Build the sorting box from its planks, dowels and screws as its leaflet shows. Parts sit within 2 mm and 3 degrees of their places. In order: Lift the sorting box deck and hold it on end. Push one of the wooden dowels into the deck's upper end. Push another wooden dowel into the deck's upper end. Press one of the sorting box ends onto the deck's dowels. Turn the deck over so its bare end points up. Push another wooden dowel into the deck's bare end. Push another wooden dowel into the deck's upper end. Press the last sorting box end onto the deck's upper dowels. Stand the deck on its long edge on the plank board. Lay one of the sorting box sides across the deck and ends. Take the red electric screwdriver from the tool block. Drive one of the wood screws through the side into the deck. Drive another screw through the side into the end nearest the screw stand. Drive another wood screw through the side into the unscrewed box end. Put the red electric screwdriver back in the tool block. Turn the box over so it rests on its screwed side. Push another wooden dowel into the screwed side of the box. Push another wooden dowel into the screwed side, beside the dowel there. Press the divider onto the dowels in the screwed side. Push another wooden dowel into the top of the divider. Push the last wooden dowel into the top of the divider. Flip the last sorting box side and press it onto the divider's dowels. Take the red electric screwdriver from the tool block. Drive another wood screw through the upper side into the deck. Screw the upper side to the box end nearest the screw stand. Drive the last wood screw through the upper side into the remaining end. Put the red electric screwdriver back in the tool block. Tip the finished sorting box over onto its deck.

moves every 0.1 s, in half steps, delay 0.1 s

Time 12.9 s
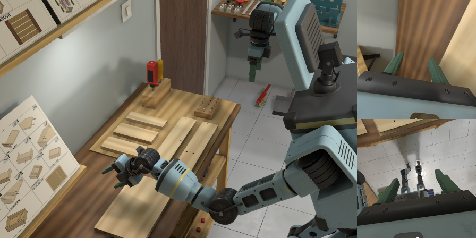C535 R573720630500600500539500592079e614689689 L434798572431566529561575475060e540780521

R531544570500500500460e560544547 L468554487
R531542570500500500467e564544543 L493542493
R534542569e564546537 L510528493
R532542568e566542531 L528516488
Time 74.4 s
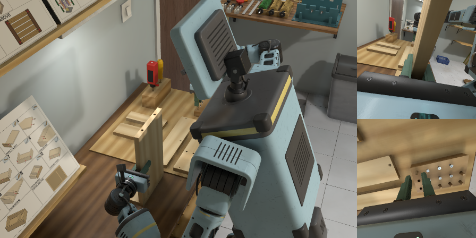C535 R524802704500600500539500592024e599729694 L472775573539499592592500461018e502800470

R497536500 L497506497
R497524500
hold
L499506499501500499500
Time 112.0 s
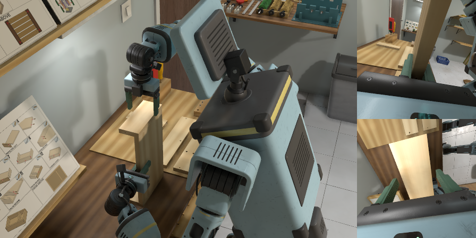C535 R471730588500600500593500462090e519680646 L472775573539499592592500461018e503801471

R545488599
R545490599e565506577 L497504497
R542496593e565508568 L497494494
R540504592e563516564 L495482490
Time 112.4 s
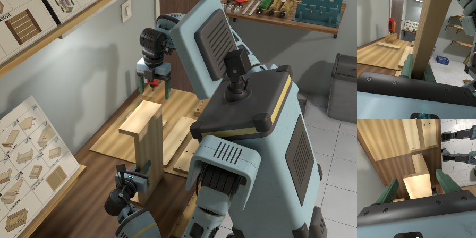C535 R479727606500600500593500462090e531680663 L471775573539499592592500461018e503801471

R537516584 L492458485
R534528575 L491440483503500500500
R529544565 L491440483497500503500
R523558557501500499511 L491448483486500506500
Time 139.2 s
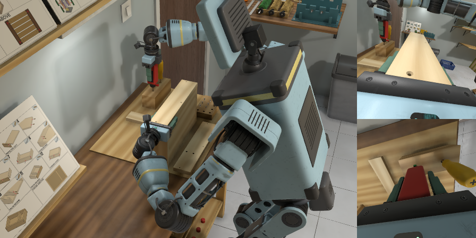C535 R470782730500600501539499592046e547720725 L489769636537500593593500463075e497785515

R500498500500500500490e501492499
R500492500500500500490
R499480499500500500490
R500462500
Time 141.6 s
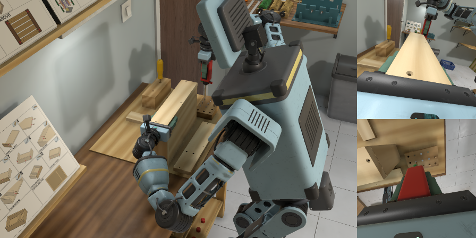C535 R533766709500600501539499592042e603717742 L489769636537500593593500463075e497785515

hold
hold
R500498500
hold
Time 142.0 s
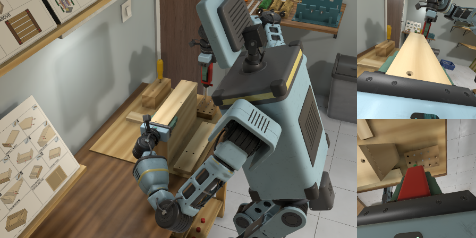C535 R533768709500600501539499592042e603718742 L489769636537500593593500463075e497785515

hold
hold
R503506497
R503514494
R504518493
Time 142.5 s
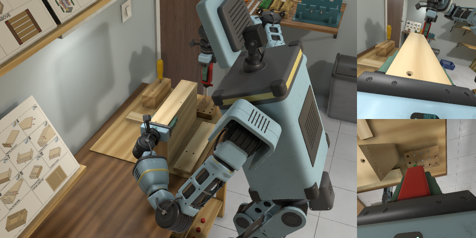C535 R533769709500600501539499592042e603718742 L489769636537500593593500463075e497784515

R504520493
R504520496
R501518499
R500516500
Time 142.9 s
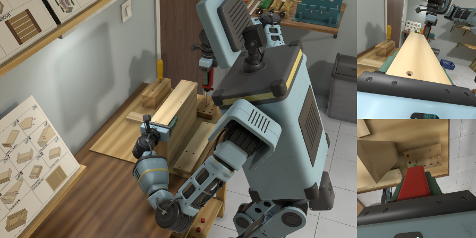C535 R534773708500600501539499592042e604719742 L489769636537500593593500463075e497784515

R500512500499500499500
R501510501
R501504501
R503490500e499492501
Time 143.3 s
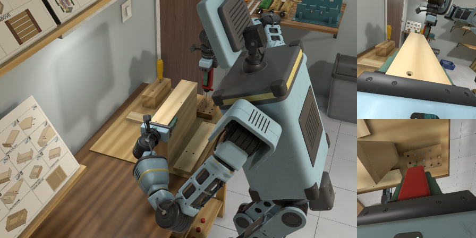C535 R534774708499600501539500592042e604719742 L489769636537500593593500463075e497784515

R501472499e499486499
R499452499e500484497
R499436499e494482497
R497420497e491476497
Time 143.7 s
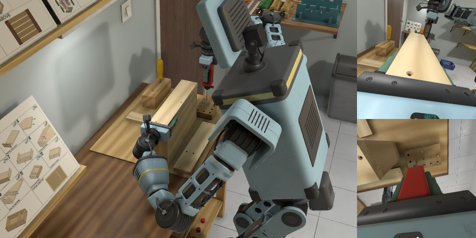C535 R534768708500600500539500592042e604717742 L489769636537500593593500463075e497784515

R496406496e486464495
R493396493
R490390493
R488390492
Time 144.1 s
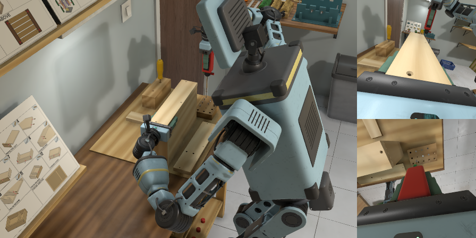C535 R533749707500600500539500592042e601711741 L489769636537500593593500463075e497785515

R490392490
R488400483e468448484
R482408475e464444480
R474430460e457446476
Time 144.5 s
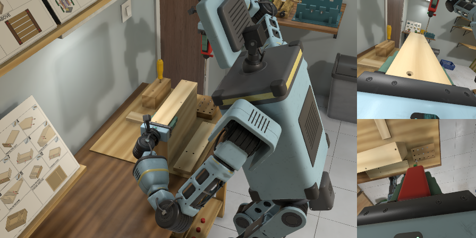C535 R531726704500600500539500592042e594701738 L489769636537500593593500463075e497784515

R467452445
R459474427
R451490414
R447502407e431462460
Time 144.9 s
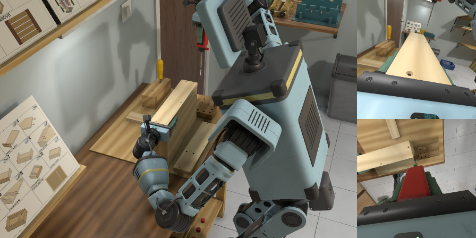C535 R524715693500600501539499592042e583690732 L489769636537500593593500463075e497785515

R447504404497498500500e430462455
R448504403e427466449
R450504404e429470445
R453510413e436478446
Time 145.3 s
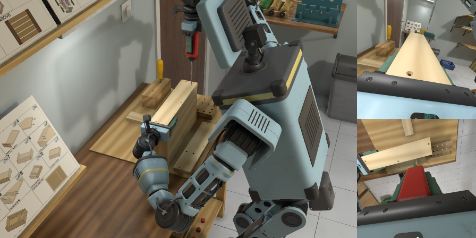C535 R513716672501600500538500592042e567682723 L489769636537500593593500463075e497784515

R459514427e444486451
R473518453
R485518478
R495512493
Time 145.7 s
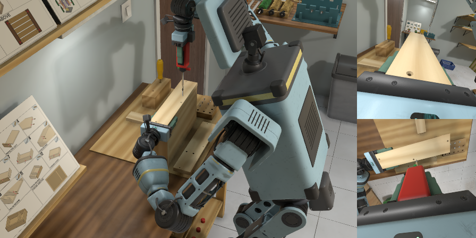C535 R505719656501600500538500592042e555679713 L489769636537500593593500463075e497785515

hold
R500498500
hold
hold
hold
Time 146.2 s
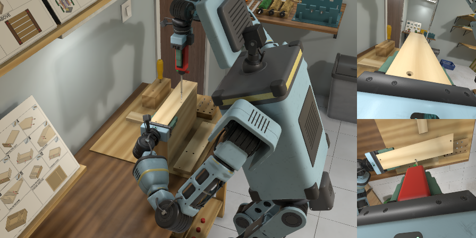C535 R504720655500600500538500592042e555680712 L489769636537500593593500463075e497785515

R500504497
R498510493
R498518493
R500522494
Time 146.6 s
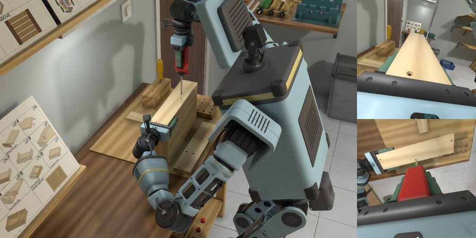C535 R504722654500600499538500592042e554680712 L489769636537500593593500463075e497785515

R500528497
R499530499
R500530500
R500526500e499506504
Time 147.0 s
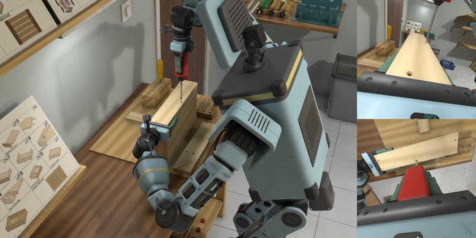C535 R504728654500600499538500592042e553682713 L489769636537500593593500463075e497785515

R499528501e500504503
R499530501
R497532503
hold
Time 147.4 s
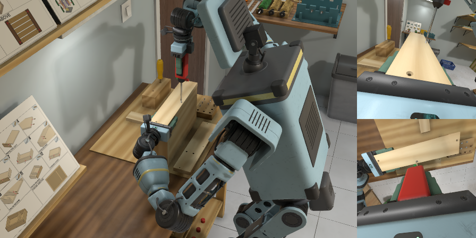C535 R504728653499600499538501592042e553682713 L489769636537500593593501463075e497785515

R500532503
R499532501
R499532501
hold
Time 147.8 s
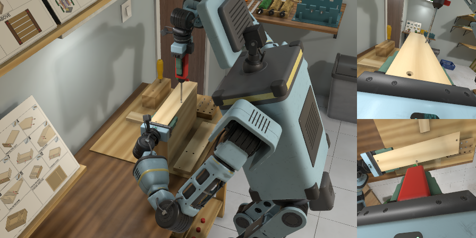C535 R504729653500600499538501593042e553682713 L489769636537500593593501463075e497785515

R499534501
hold
hold
R496534502
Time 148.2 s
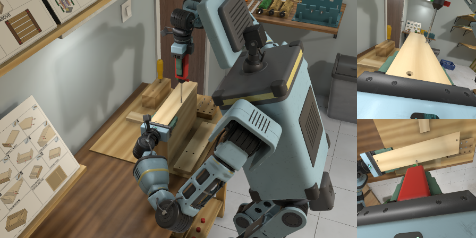C535 R504729653500600500538500593042e553682713 L489769636537500593593501463075e497785515

hold
R497534503
R499534501
R499534501
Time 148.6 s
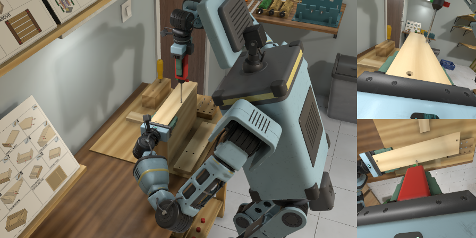C535 R504730653500600500538500593042e553683713 L489769636537500593593501463075e497785515

hold
R497534503
hold
R499534501
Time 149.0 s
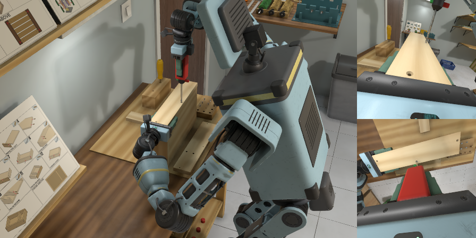C535 R504730653500600500538500593042e553683714 L489769636537500593593501463075e497785515

hold
R497534500
R496534502
hold
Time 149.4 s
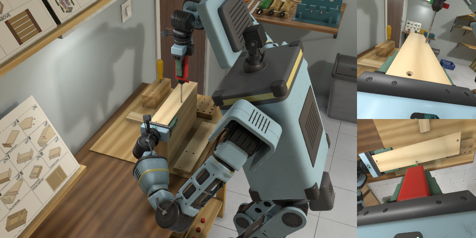C535 R504731653500600500537500593042e553683714 L489769636537500593593501463075e497785515

R497534503
R499534501
R499534501
hold
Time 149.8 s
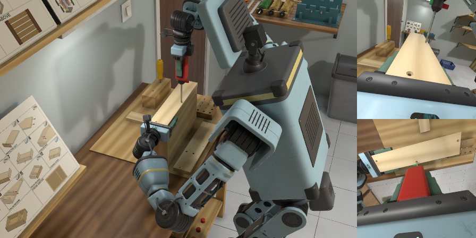C535 R504731653500600500537500593042e553683714 L489769636537500593593501463075e497785515

R497534503
R497534503
R497536503
hold
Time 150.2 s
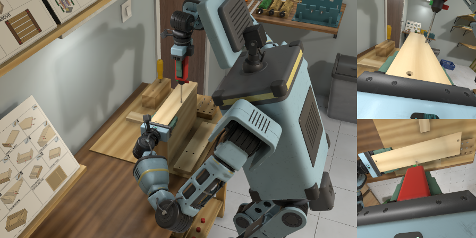C535 R504731654500600500537500593042e553683714 L489769636537500593593501463075e497785515

R497536500
hold
R499536501
R497536503
